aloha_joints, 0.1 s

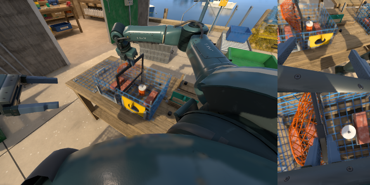R joints 96 47 -97 84 -107 94 107, 555 -350 300, 13 -36 -92, -94 -35 0, 13. L joints 48 31 -28 106 -76 82 -40, 424 40 406, -11 -89 -44, -99 13 -2, 110. Torso joints 446. Base. Head -38 48. Camera 92 -49 632, 53 -41 -74, -62 -79 0
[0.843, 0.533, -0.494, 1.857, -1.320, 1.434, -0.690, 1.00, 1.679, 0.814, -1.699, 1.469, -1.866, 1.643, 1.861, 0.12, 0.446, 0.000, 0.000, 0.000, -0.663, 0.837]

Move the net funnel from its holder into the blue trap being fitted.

[0.843, 0.533, -0.494, 1.857, -1.320, 1.434, -0.691, 1.00, 1.621, 0.814, -1.713, 1.471, -1.899, 1.586, 1.886, 0.06, 0.446, 0.000, 0.000, 0.000, -0.663, 0.837]
